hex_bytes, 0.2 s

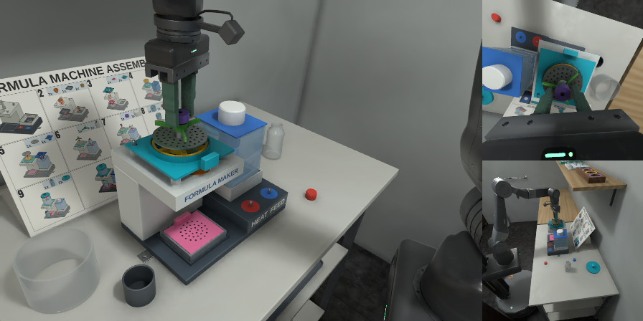R -79 242 507, 1 100 0, -38 0 -93, 39. Base. Camera 516, 5 54 84, 100 -9 0

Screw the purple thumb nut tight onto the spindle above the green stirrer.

8008008008038047F1CAF800800800
